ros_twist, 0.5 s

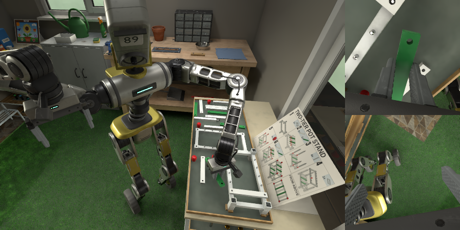R 247 -319 474, 0 0 -100, 0 -100 0, 110. L 474 134 91, 0 0 -100, -32 -95 0, 21. Base. Camera 709 -291 844, -61 45 -66, 60 80 -1

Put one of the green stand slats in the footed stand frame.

right_twist: {linear: {x: 0.000, y: 0.000, z: 0.000}, angular: {x: 0.00, y: 0.00, z: 0.00}}
right_gripper: {position: 0.110}
left_twist: {linear: {x: 0.180, y: 0.158, z: 0.049}, angular: {x: 0.00, y: 0.00, z: 1.80}}
left_gripper: {position: 0.000}
cmd_vel: {linear: {x: 0.000, y: 0.000}, angular: {z: 0.000}}
